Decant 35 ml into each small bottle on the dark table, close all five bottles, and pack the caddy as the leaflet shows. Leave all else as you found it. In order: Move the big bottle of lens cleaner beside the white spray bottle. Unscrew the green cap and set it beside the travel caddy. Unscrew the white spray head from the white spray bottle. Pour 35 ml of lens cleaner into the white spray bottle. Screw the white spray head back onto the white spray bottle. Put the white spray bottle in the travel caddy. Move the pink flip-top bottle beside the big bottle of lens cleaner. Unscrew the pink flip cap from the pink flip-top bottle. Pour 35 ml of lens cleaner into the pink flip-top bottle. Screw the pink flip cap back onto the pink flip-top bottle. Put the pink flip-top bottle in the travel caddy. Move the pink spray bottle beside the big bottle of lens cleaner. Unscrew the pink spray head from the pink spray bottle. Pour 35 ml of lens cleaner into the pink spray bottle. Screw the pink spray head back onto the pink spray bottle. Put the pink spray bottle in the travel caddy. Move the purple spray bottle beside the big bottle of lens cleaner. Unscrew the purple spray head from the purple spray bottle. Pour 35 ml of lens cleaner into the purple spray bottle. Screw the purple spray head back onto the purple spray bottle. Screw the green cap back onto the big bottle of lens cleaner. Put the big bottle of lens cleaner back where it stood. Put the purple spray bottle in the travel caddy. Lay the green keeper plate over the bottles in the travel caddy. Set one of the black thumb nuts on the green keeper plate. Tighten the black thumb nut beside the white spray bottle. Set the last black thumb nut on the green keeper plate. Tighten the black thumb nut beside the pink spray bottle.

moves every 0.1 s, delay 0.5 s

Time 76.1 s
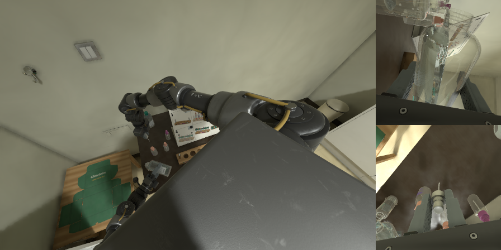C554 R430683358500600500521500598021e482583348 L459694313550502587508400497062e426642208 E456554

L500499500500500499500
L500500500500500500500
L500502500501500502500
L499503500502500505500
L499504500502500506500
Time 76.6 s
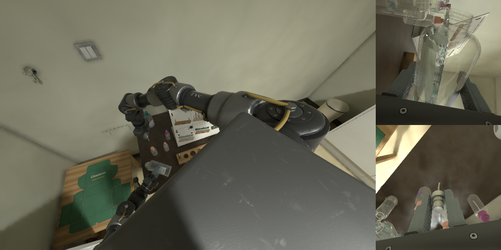C554 R430683358500600500521500598021e482583348 L459694313550502587508400497062e426642208 E456554

L499505500501500506500
L500503500501500504500
hold
hold
hold
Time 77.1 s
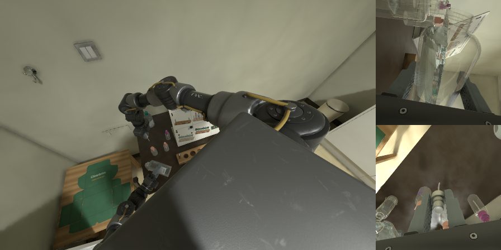C554 R430683358500600500521500598021e482583348 L459695313550502587512401495062e426642209 E456554

hold
hold
hold
hold
hold
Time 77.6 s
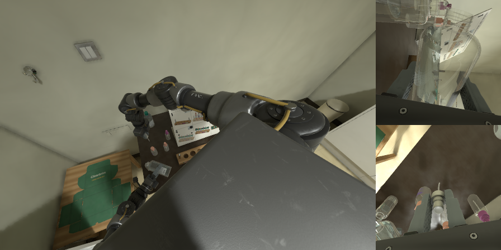C554 R430683358500600500521500598021e482583348 L459696313550504587517402494062e425642209 E456554

hold
hold
hold
hold
hold
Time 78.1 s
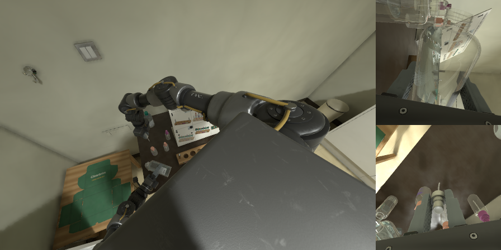C554 R430683358500600500521500598021e482583348 L459696313550504587517402494062e425642209 E456554

L502495499503500508500
L504490499505500517500
L505488498507500522500
L505490497507500522500
L504492498508500523500
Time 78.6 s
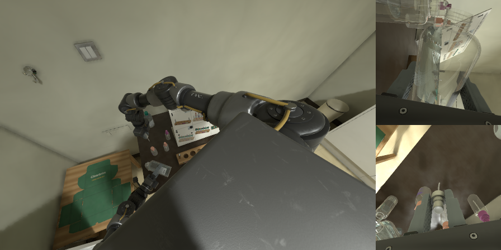C554 R430683358500600500521500598021e482583348 L459696313550504587517402494062e425642209 E456554

L504495499508500523500
L504499499507500523500
L504503498507500523500
L504505498508500523500
L504507498508500523500
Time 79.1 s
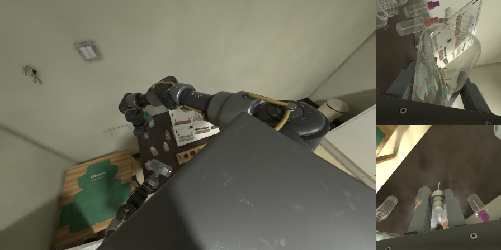C554 R430682358500600500521500598021e482583348 L461691313547512587551415484062e422642201 E456554

L504507499507500523500
L503507499507500523500
L504507499507500523500
L504508499507500523500
L503510499507500522500
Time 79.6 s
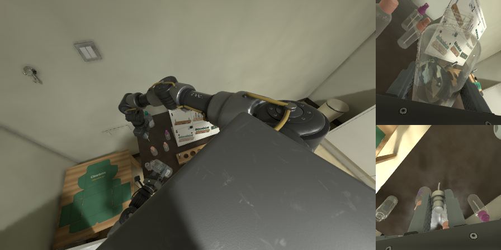C554 R430683358500600500521500598021e482583348 L463693312541517589578443475062e421642199 E456554

L501513499506500519500
L501513499504500512500
L501511500502500506520
L500507499
L500502499500500501500
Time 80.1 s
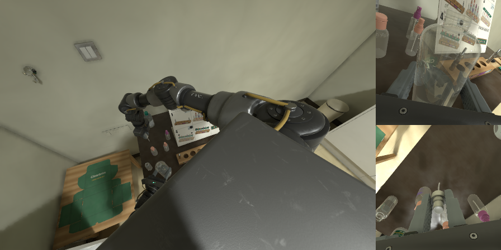C554 R430683358500600500521500598021e482583348 L464698312532522592595487470062e425643200 E456554

hold
hold
hold
hold
hold
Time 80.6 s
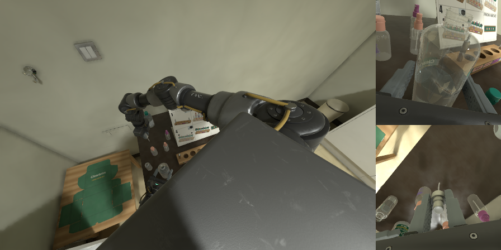C554 R430683358500600500521500598021e482583348 L465702311530522593595500470082e427644202 E456554

R500499498500499500500 L500500500
R496497490500491500500
R492495480500481500500 L500500499
R490493469500470500500 L497497490
R490491461500462500500 L493495479e491500476
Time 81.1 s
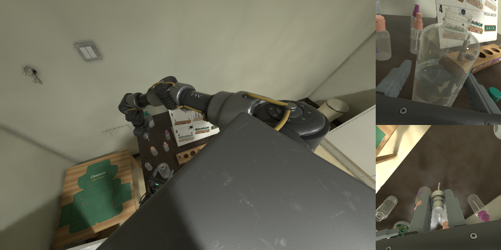C554 R430683358500600500521500598021e482583348 L465702311530522593595500470082e427644202 E456554

R493490457500457500500 L489493467
R498490454500455500500 L486491462500500500471
R505492455499454500500 L481494469
R511493457499455500500 L475499484
R516495460499457500500 L466505501
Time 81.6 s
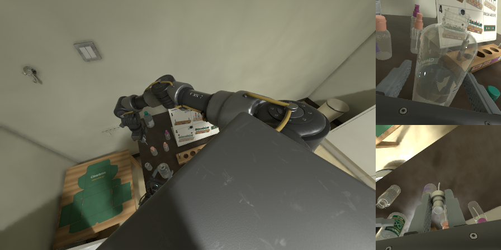C554 R426680346500600500482500598021e479580346 L463701307530522593595500470082e425643197 E456554

R519496464500461499500 L458509512
R517498471500469499500 L454511517
R513498479499477500500 L457511516
R508499488499487500500 L464509513
L475506509
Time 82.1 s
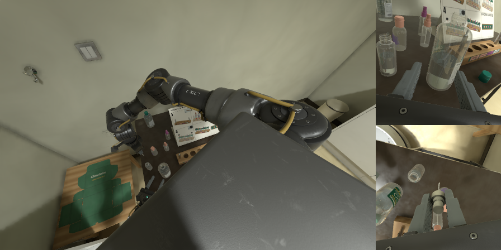C554 R429676324499600500416499554021e476574347 L452700296530522593595500470053e416641187 E456554

R501500500 L488503505
hold
hold
hold
hold
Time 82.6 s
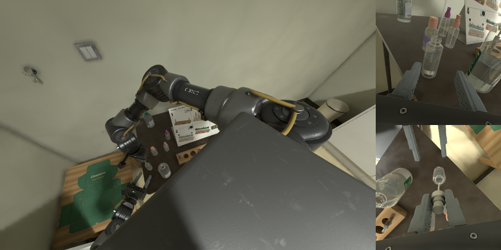C554 R435675314500600500402500522021e475571346 L434704303530522593595500469053e412639195 E456554

L503502509
L506505519
L509506529
R500501501 L510508531
R499507500 L509506528
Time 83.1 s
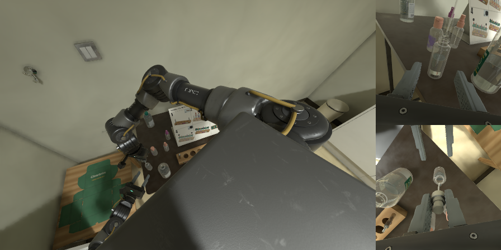C554 R435675314500600500402500522021e475571346 L431705304530522593595500470053e411638197 E456554

R499513499 L507505520500500500470
R499519499 L503502511
R499523500 L500501504
R500527502
R500530503
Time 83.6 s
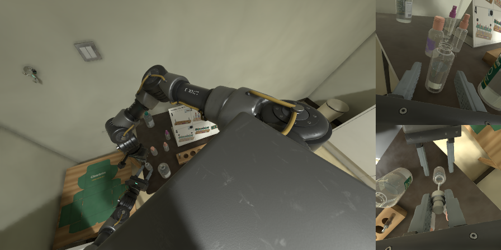C554 R435675314500600500402500522021e475571346 L435708315530522593595500469053e416639209 E456554

R500526503
R500519501
R501510500
R500503500
hold
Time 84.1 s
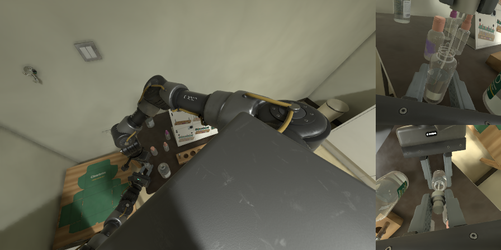C554 R435687315500600500402500522021e475579343 L436708319530521593595500469032e421639216 E456554

hold
R500501500
R499502500
R499504500
R499505500
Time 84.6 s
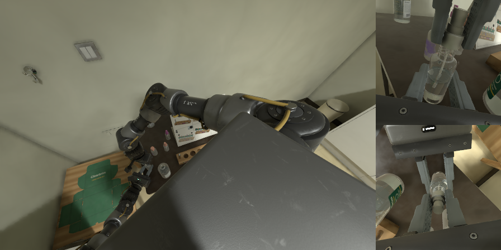C554 R435694315500600500402500522021e475585340 L436708319530521593595500469032e421639216 E456554

R500505500
R500500500 L500500500
hold
hold
hold
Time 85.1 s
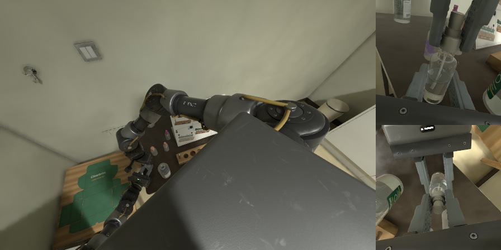C554 R434695315500600500402500522021e475585340 L436708319530521593595500469032e421639216 E456554

hold
hold
R500500501501500500500
hold
R499500501
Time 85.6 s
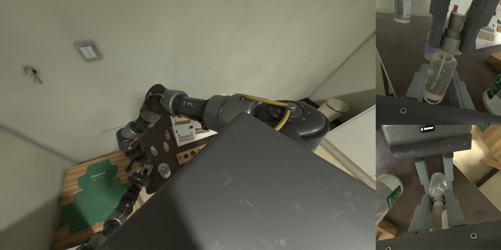C554 R434695315500600500402500522021e475585339 L436708319530522593595500469032e421639216 E456554

R499500500
R499500499
R500500498
R501500498
R502500499
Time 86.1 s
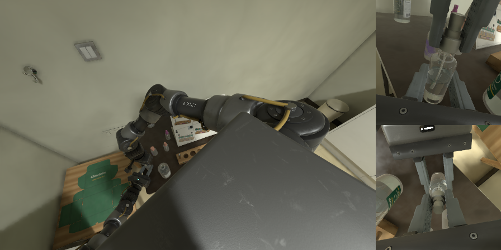C554 R434695315500600500402500522021e475585339 L436708319530522593595500469032e421639216 E456554

R502500500
R502500502
R501500502
R499500503500500499500
R498501502
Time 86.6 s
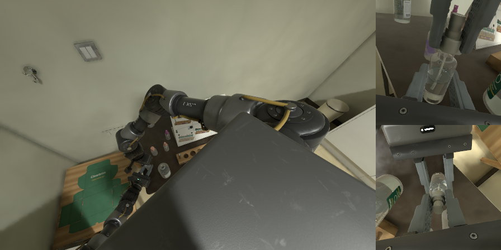C554 R435695315500600501402500522021e474585339 L436708319530521593595500469032e421639216 E456554

R498501500
hold
R501501499
hold
hold
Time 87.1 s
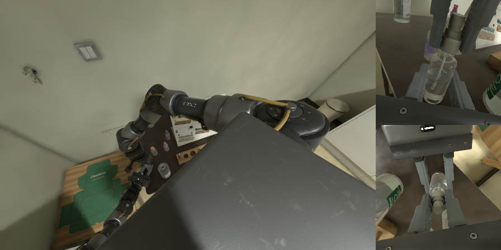C554 R434695315500600500402500522021e474585339 L436708320530522593595500469032e420639216 E456554

hold
R500503500
R500505500500503500500
R500504500500521500500
R500501500500541500500
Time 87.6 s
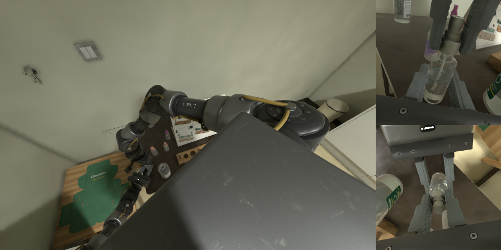C554 R435696315500600501402500522021e474586339 L436708319530522593595500470032e421639216 E456554

R501501500501552500500
R501501500501553500500
R501501500500553500500
R500501500500553500500
R500501500500554500500
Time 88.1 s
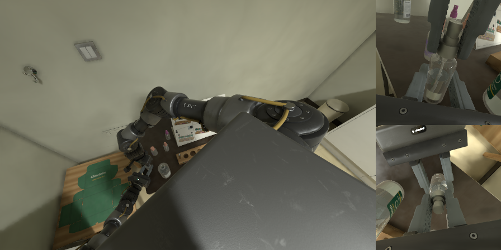C554 R434697315500600500413500549021e476589339 L436708319530521593595500469032e421639216 E456554

R500501500500554499500
R501501499500553499500
R501501499500553500500
R501501499500553500500
R501501499500553500500
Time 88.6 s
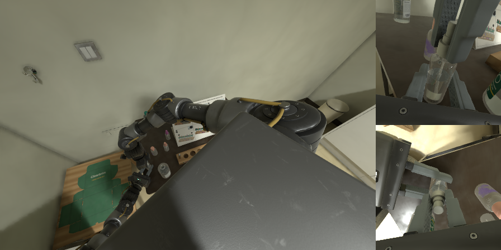C554 R434697315500600500480500598021e480595339 L436708319530521593595500469032e421639216 E456554

R500501499500553499500
R500501499499554499500
R500501499499554500500
R500501499500553500500
R500501499500553500500
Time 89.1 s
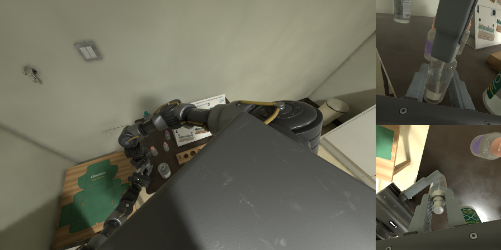C554 R435697315500600500575500566021e486604337 L436708319530521593595500469032e421639216 E456554

R500501499500553500500
R500501499499553500500
R500501499499553500500
R499501499500554500500
R499501499500554500500
